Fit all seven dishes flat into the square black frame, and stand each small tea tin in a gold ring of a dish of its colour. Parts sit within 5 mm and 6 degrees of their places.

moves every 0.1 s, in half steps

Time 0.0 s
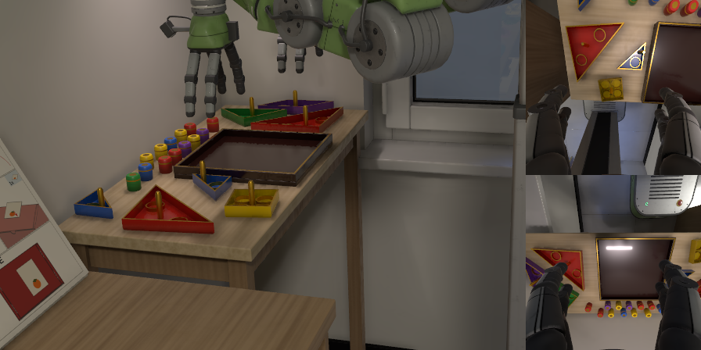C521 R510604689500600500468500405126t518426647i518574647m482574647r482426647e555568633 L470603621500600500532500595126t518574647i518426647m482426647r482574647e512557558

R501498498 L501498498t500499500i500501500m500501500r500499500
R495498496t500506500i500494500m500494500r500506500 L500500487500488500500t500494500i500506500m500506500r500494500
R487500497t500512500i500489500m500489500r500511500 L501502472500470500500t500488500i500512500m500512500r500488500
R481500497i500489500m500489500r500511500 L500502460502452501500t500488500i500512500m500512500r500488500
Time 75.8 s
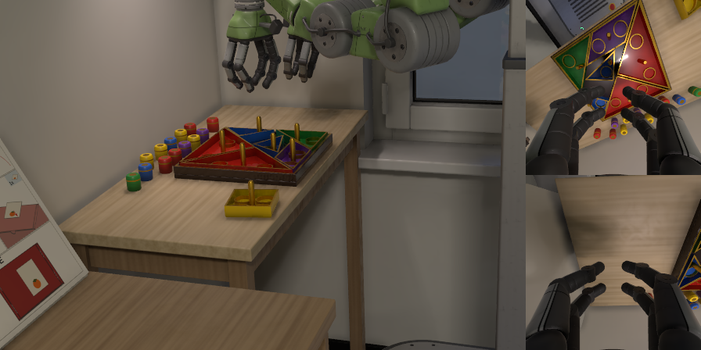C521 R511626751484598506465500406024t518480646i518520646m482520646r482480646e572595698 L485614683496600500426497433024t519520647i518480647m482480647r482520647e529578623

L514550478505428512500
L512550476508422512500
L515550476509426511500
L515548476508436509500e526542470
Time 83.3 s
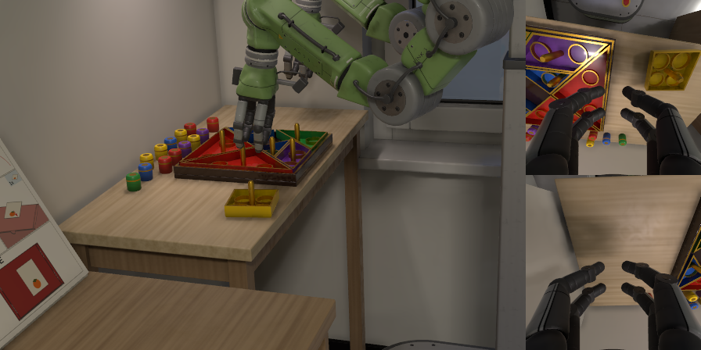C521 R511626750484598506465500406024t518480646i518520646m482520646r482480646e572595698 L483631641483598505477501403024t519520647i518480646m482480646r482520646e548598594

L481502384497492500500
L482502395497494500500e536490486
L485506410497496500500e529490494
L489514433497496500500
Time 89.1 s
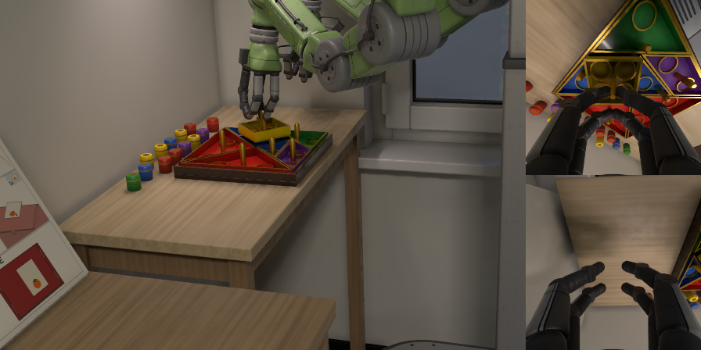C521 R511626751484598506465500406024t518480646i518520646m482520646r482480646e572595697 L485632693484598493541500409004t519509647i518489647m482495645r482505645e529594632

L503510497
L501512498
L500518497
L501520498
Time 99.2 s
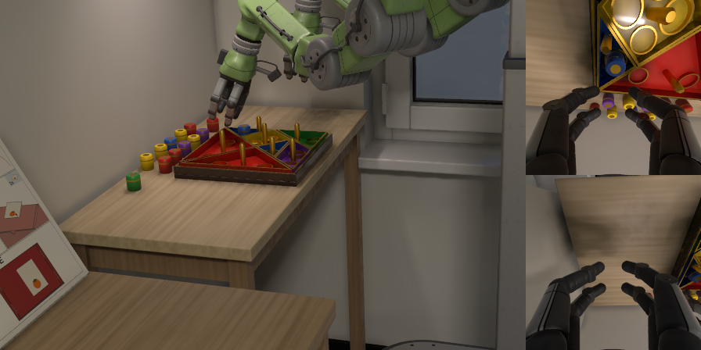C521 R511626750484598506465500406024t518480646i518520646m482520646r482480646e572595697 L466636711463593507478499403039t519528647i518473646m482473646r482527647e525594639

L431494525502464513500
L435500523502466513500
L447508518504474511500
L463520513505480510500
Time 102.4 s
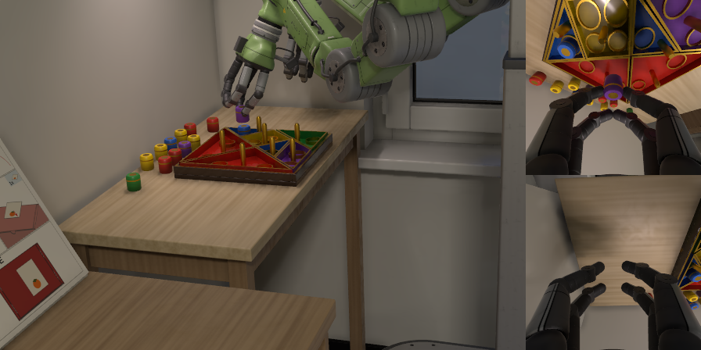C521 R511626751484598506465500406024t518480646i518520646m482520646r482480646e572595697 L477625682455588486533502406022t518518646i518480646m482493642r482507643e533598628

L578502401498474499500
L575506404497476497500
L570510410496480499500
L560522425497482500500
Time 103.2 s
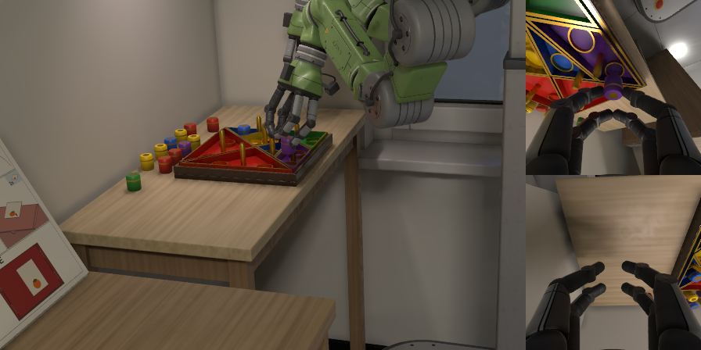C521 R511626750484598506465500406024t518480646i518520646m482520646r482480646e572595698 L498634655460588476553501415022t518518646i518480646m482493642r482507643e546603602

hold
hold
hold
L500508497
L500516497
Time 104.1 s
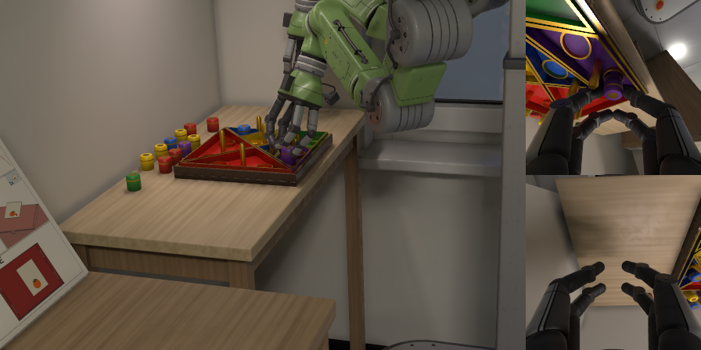C521 R511626751484598506465500406024t518480646i518520646m482520646r482480646e572595697 L498639655461588475554500416022t518518646i518480646m482493642r482507643e547605601

L501510498e501500496
L501506498e500500497
Le501500498
hold
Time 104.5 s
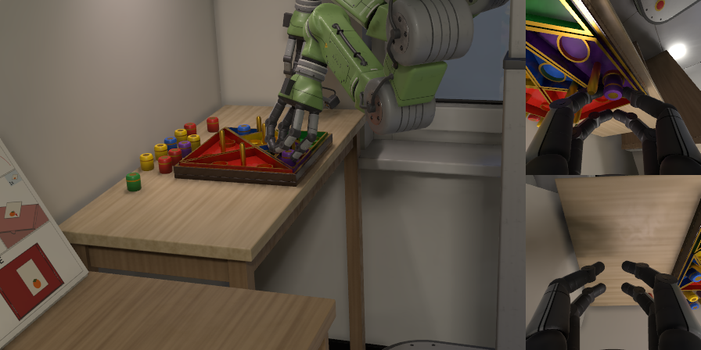C521 R511626751484598506465500406024t518480646i518520646m482520646r482480646e572595697 L498641655461589475554500416022t518518646i518480646m482493642r482507643e547605600

hold
L501500498t500495499i500507498m500501500r500499500
L501502498t500499500i500501500m500501500r500499500
Lt500501500i500499500m500499500r500501500
Lt500501500i500498500m500498500r500502500
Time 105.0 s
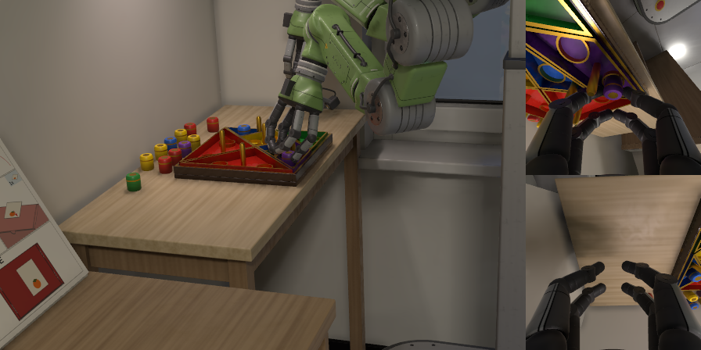C521 R511626750484598506465500406024t518480646i518520646m482520646r482480646e572595697 L498641655461589475554500416024t518520647i518479647m482493643r482507643e547605600

Lt500502500i500498500m500497500r500503500
Lt500503499i500497499m500496500r500504500
Lt500507500i500494500m500487502r500513502
Lt500505500i500495500m500486503r500515503
Li500497500m500487503r500513503
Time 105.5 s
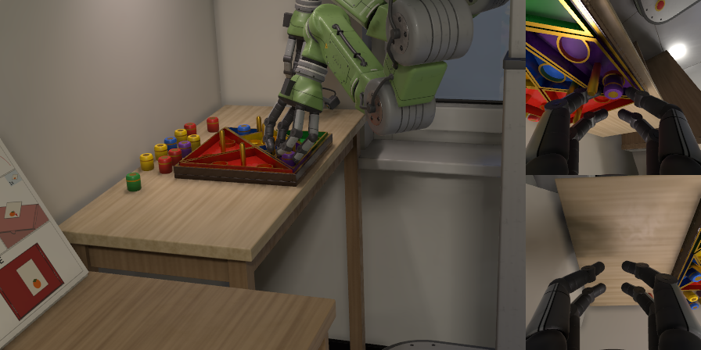C521 R511626750484598506465500406024t518480646i518520646m482520646r482480646e572595697 L498641655461589475554500416035t518525646i518474646m482482644r482518644e547605600

Lt500503500m500492502r500508502
R497498497t500496500i500503500m500504500r500497500 L500498497m500495501r500504501
R472502492500502500500t500493500i500507500m500507500r500493500 L500490497t500503501r500503501
R442506487500506500500m500507500r500493500 L498480496r500502500
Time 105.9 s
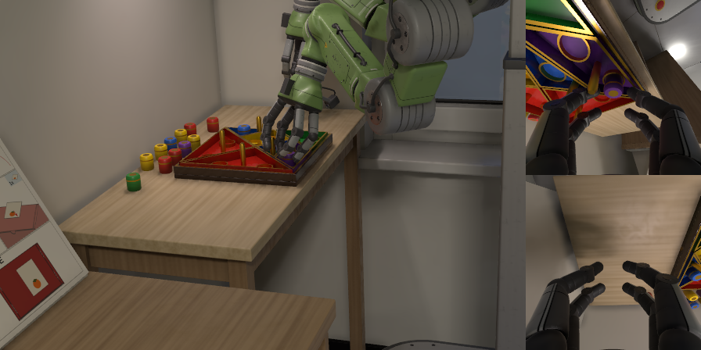C521 R509626750484598506465500406029t518477646i518522646m482522646r482478646e571595698 L498640655461589475554500416038t518527646i518473646m482474646r482526647e547605600

R415508482500510500500 L480470483501500498500
R396508479500512500500 L456466465504500495500t500499500
R383510476500516500500 L432470447505500491500
R379512475502518501500 L416478435506500490500e494486492
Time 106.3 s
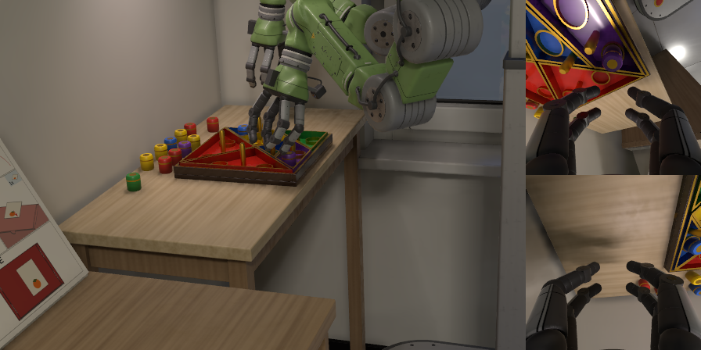C521 R487629746486599507456500410037t518474646i518527646m482527646r482473646e557594703 L489634649464591478553500415038t518527647i518473646m482473646r482527646e546603599

R380514473500518503500 L407482428508502488500e487486497
R386516476500516503500 L402482424508502488500e478488505
R399524479500514503500e454492505 L402482424508502488500e460490513
R418532485502512504500 L402482426509500487500
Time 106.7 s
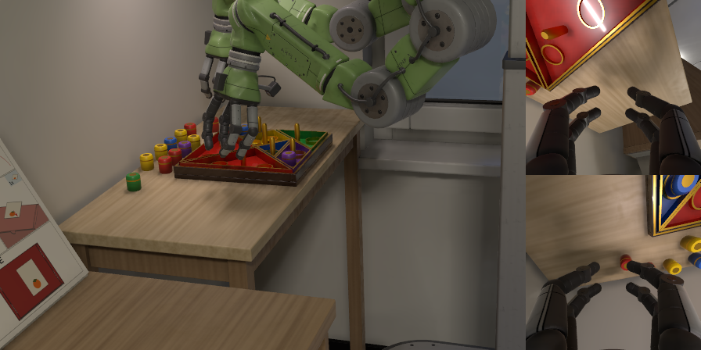C521 R463633742486599509446500416038t518474646i518527646m482527646r482473646e540591706 L468631633473595484552500415038t518527647i518473646m482473646r482527646e541600600

R447540488502508501500 L405482429509500487500
R471540494502506501500 L410482430508502488500
R493528496 L422484438505502491500
L434486448502500494500
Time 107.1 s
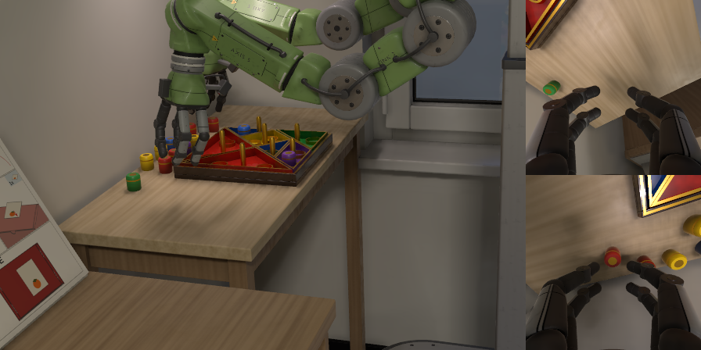C521 R455641740487599510442501418038t518474646i518527646m482527646r482473646e534590706 L451628621482598489552500414038t518527647i518473646m482473646r482527646e527596601

L446488459503500497500
L459490468503500497500
L477494480
hold
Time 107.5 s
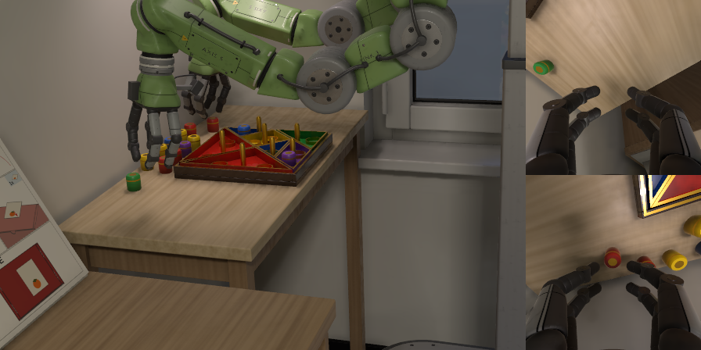C521 R455641740486598511442501418038t518474646i518527646m482527646r482473646e535591705 L440626612486599491552500415038t518527647i518473646m482473646r482527646e518593601

hold
hold
hold
R500498500
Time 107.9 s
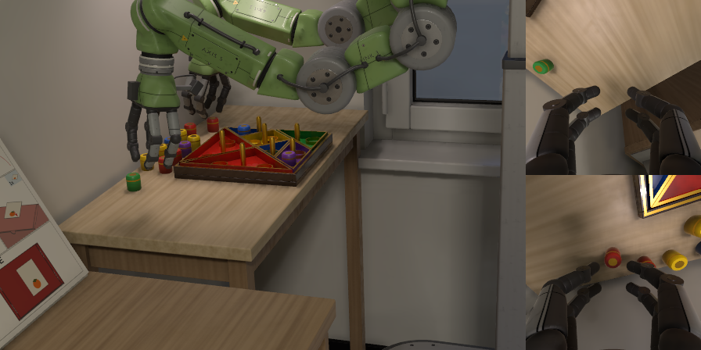C521 R455641740486598511442501418038t518474646i518527646m482527646r482473646e535591705 L440626612486599491552500415038t518527647i518473646m482473646r482527646e519593601

L502500501
hold
L502498501
hold
hold
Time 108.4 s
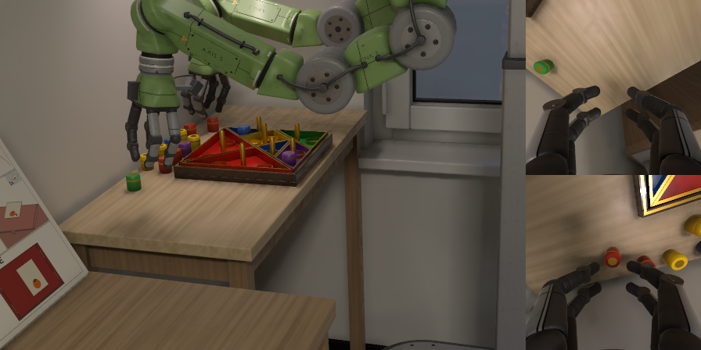C521 R455641740486598511442501418038t518474646i518527646m482527646r482473646e535591706 L440626613485599491552500415038t518527647i518473646m482473646r482527646e518593601

hold
R503512500t500505500i500495500m500495500r500505500
R503522500499500502500t500510500i500490500m500490500r500510500
R503524500t500503499i500496499m500495499r500504499
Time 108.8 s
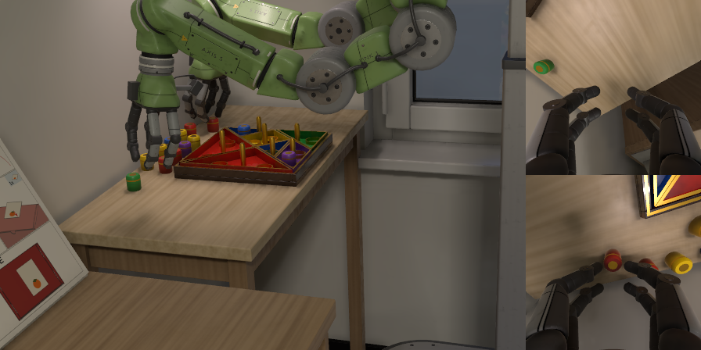C521 R455644740486598510442500418026t518480646i518521646m482521647r482479646e535592706 L440626613485599491552500415038t518527647i518473646m482473646r482527646e518593601

R503518500t500501500i500499500m500499500r500501500
R503512500t500499500i500501500m500497500r500503500
Rt500503500i500496500m500497500r500504500
Rt500507499i500491498m500491498r500509498
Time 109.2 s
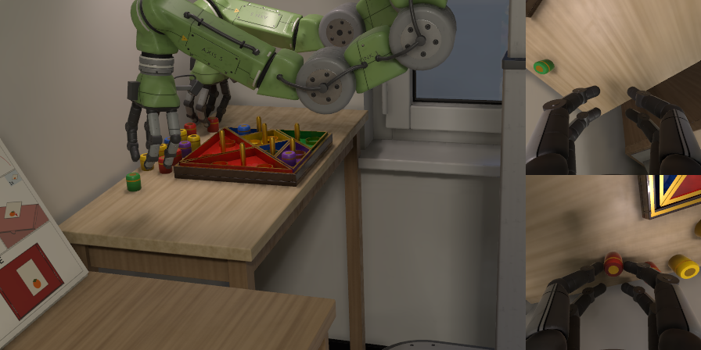C521 R455646741486598510442500418026t518480646i518521646m482519646r482482646e536593706 L440626613485599491552500415038t518527647i518473646m482473646r482527646e518593601

Rt500509497i500486496m500488496r500512496
Rt500509497
Rt500510497i500486496m500492497r500508497
hold
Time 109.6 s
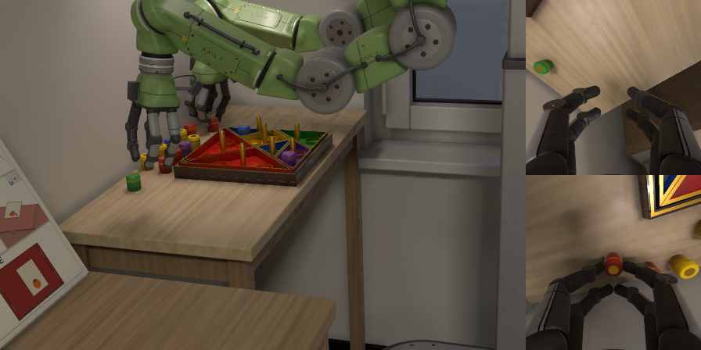C521 R455646741486598510442500418023t518481646i518520646m482507642r482493642e536593705 L440626613485599491552500415038t518527647i518473646m482473646r482527646e518593601

R501496498500498500500
R501480496500494500500i500486495r500501500
R503460490500488500500
R509450468500478500500
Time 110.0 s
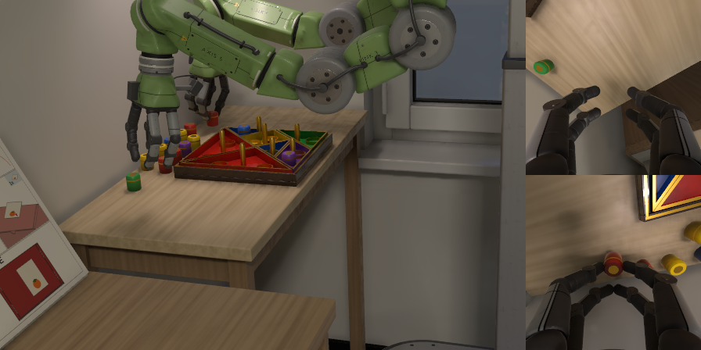C521 R455641739485598509448500415023t518481646i518520646m482507642r482493643e536592705 L440626613486599491552500415038t518527647i518473646m482473646r482527646e518593601

R513450445500468500500
R517462422500456500500
R521476408500450500500
R524490402500448497500
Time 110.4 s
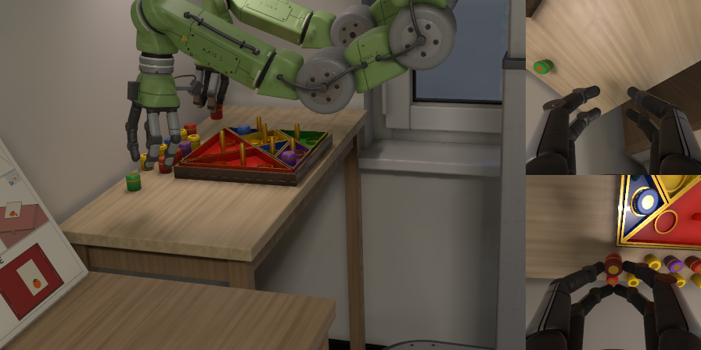C521 R459634722482598504478500403023t518481646i518520646m482507642r482493643e541593699 L440626613486599491552500415038t518527647i518473646m482473646r482527646e518593601

R524496402498448499500
R521500408498452499500
R521504418500460500500
R518512433500470500500
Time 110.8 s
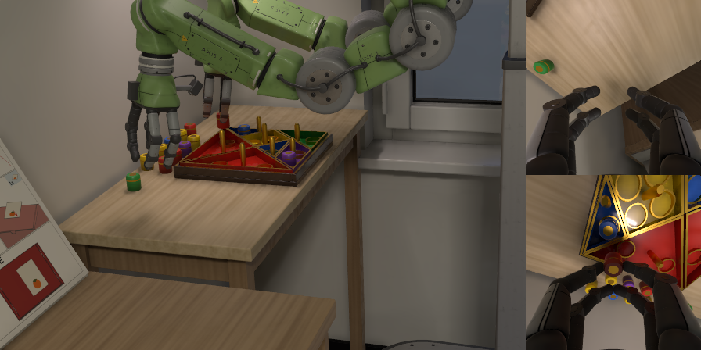C521 R463635703482598499510501401023t518481646i518520646m482507642r482493643e546595692 L440626613486599491552500415038t518527647i518473646m482473646r482527646e518593601

R515518452498480499500
R508514475498490499500
hold
hold
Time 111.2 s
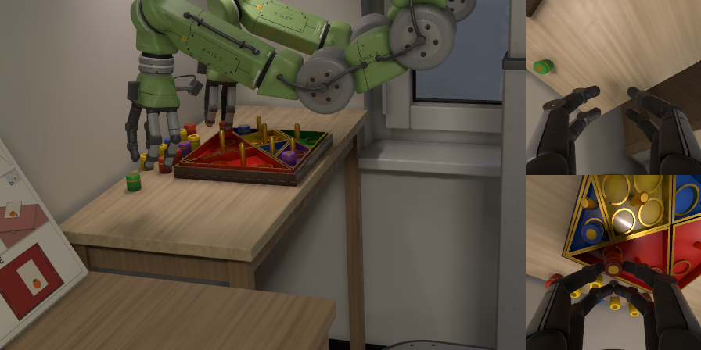C521 R464637698483599497517500401023t518481646i518520646m482507642r482493643e548597690 L440626613486599491552500415038t518527647i518473646m482473646r482527646e518593601

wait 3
R502498501
hold
R502498501
hold
hold
R503508500
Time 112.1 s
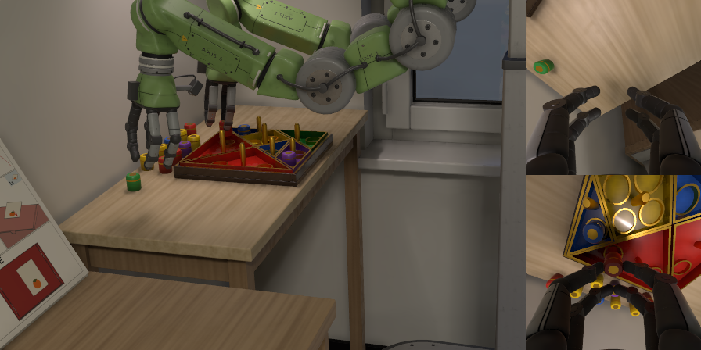C521 R464637698483599497517500401023t518481646i518520646m482507642r482493643e548597691 L440626613485599491552500415038t518527647i518473646m482473646r482527646e518593601

R502516501
R500518500
R501514498
R503512500
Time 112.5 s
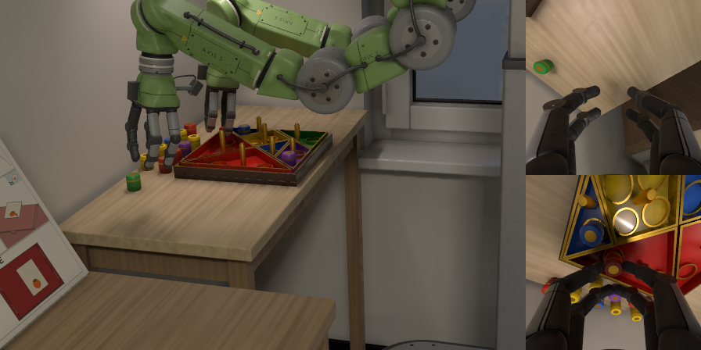C521 R464641698483599497517500401023t518481646i518520646m482507642r482493643e549598690 L440626613485599491552500415038t518527647i518473646m482473646r482527646e518593601

R503510500
R502508501
R500506500
hold
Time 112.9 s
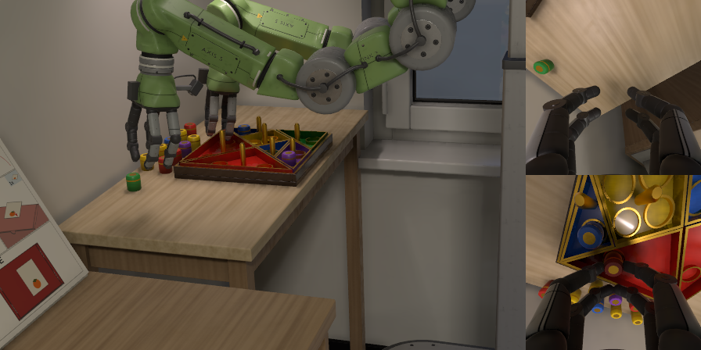C521 R464643699483599497517500401023t518481646i518520646m482507642r482493643e549599690 L440626613485599491552500415038t518527647i518473646m482473646r482527646e518593601

hold
R503498500
hold
Rt500507498i500490497m500499500
R503500500t500502499i500496499
Rt500499500i500501500m500501500r500499500
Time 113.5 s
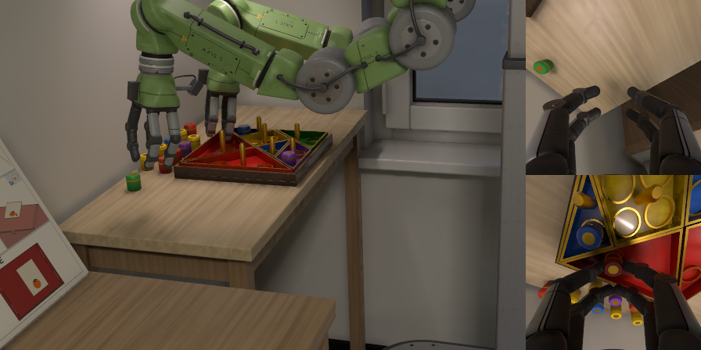C521 R464643698483599497517500401023t518481647i518520646m482507643r482493643e549599690 L440626613485599491552500415038t518527647i518473646m482473646r482527646e518593601

Rt500499500i500501500r500498500
Rt500498500i500502500m500502500r500497500
Rt500498500i500502500m500503500r500497500
Rt500494500i500506500m500509501r500491501
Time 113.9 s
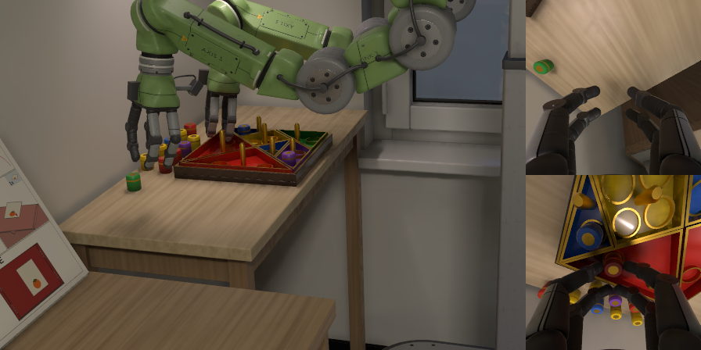C521 R464643698483599497517500401027t518479647i518522647m482508642r482491643e549599690 L440626613485599491552500415038t518527647i518473646m482473646r482527646e518593601

Ri500506500m500514503r500486503
Ri500504500m500514503r500486503
Rm500511503r500490503
Rr500494502
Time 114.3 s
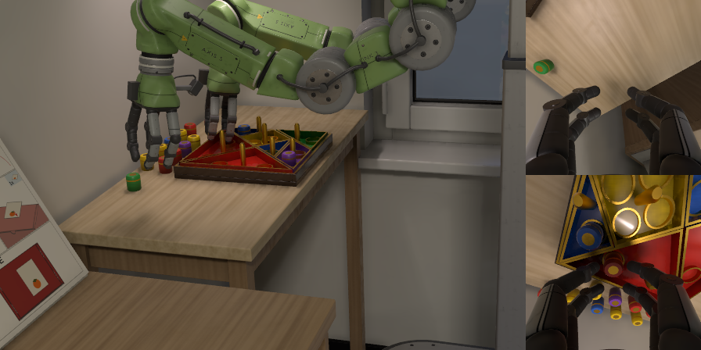C521 R464643698483599497517500401038t518473647i518527647m482522645r482478645e549599690 L440626613485599491552500415038t518527647i518473646m482473646r482527646e518593601

Rm500504501r500497501 L498498499
R500490500 L487492494
R500478503r500499500 L472488486
R494466516 L459492480
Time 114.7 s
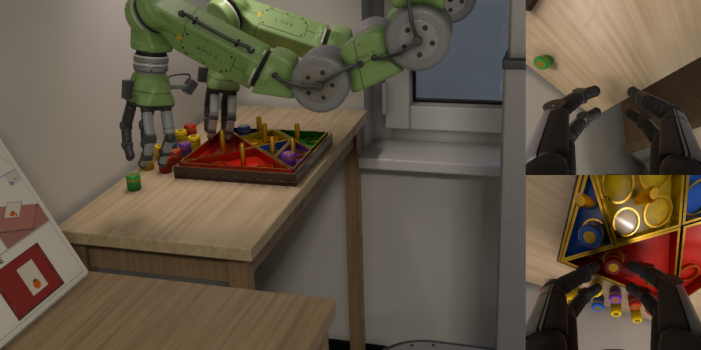C521 R464642698483599497517500401038t518473647i518527647m482526646r482474647e549598691 L438625612485599491552500415038t518527647i518473646m482473646r482527646e515592601

R486462535500500497500 L453498478
R473470562501500493500 L459502480
R465486581502498491500 L469506487
R464494588502498491500 L484504491500502503500
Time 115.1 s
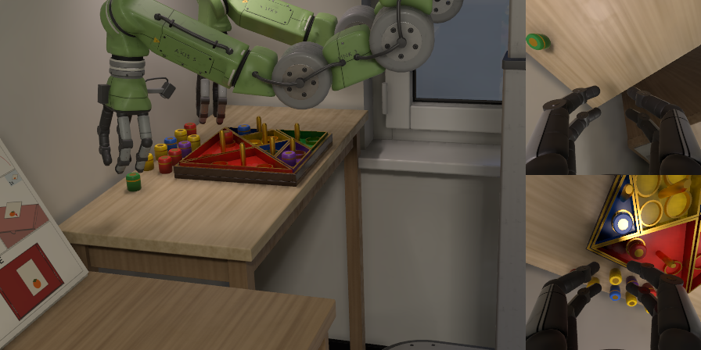C521 R459636711487599498517500401038t518473647i518527647m482527646r482473647e540592696 L427626607486599491552500415038t518527647i518473646m482473646r482527646e508590601

R465498583502500491500
R470506575502500491500
R476516561502500494500
R485526539503500497500
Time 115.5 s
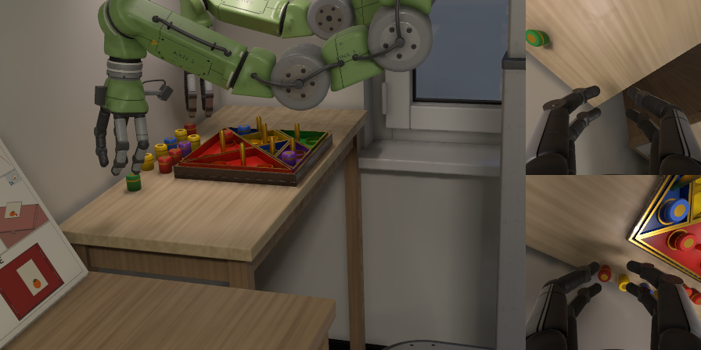C521 R452637727494600498518499402038t518473647i518527647m482527646r482473647e529584704 L427626607485598491551500414038t518527647i518473646m482473646r482527646e508591600

R492530522
R498520509 L503500500
hold
hold
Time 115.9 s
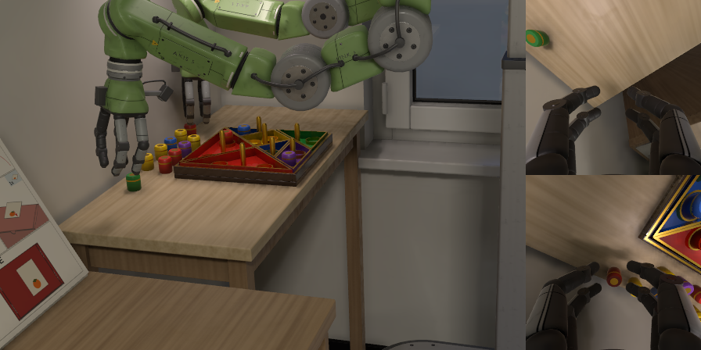C521 R450642730495600499517500402038t518473647i518527647m482527646r482473647e527584706 L427626607485598491551500414038t518527647i518473646m482473646r482527646e508591600

hold
hold
R501512498t500503500i500497500m500498500r500503500
R501526498t500505500i500491500m500492500r500505500
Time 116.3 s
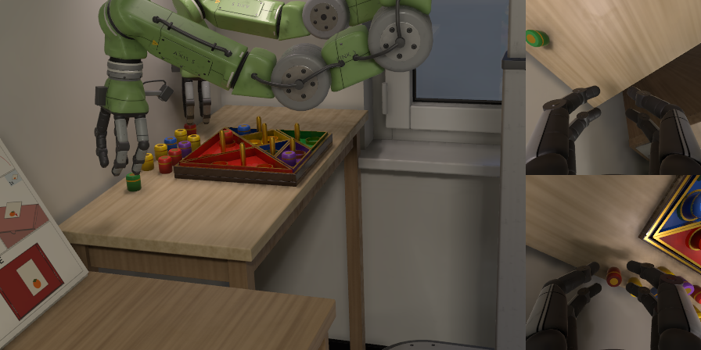C521 R450643730494600499518500402037t518474647i518527647m482527646r482474647e527584705 L427626607485598491551500414038t518527647i518473646m482473646r482527646e508591600

R501526498t500505500i500490500m500490500r500505500
R502518501500502500500t500505500i500495500m500495500r500505500
R503510500t500505500i500496500m500495500r500505500
R503504500500500500500t500501500m500498500r500502500
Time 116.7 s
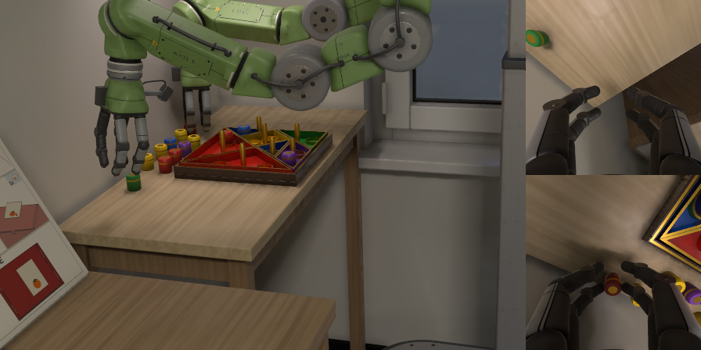C521 R450647730495600499517500401023t518480647i518519647m482520647r482478647e527585705 L427626607485598491551500414038t518527647i518473646m482473646r482527646e508591600

Rt500503499i500493498m500493498r500507498
Rt500506498i500489496m500488496r500512496
Rt500508497i500488495m500486495r500514495
hold
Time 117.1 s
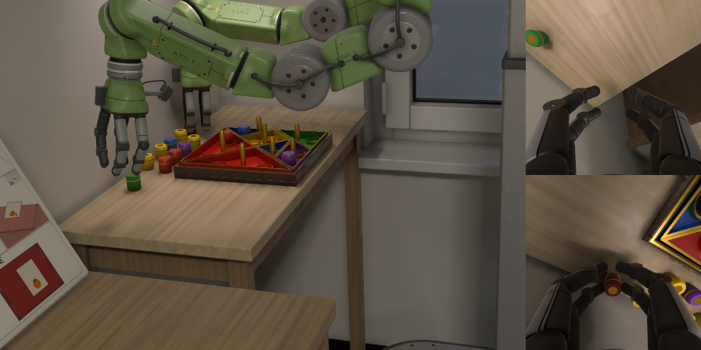C521 R450647730495600499517500401010t518485645i518511644m482518646r482479647e527585705 L427626607485598491551500414038t518527647i518473646m482473646r482527646e508591600

hold
R503496500t500500499i500499499
R503482497500504500500i500500501
R504464493500510500500
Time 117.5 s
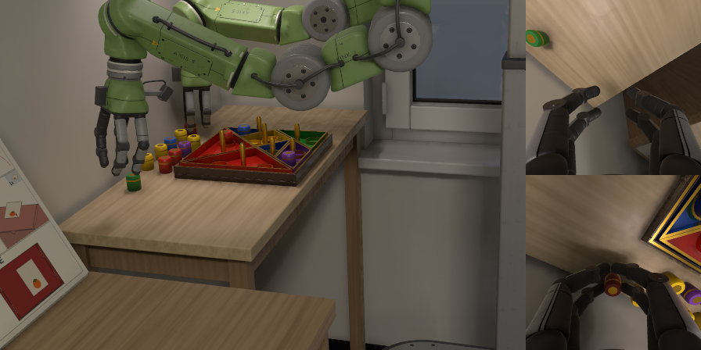C521 R450646729495600499516500401001t518488643i518505642m482518646r482480646e527585705 L427626607485598491551500414038t518527647i518473646m482473646r482527646e508591600

R507448477500520500500
R514444459500528500500i500500499
R521448436500538500500i500500499
R523458415500548500500
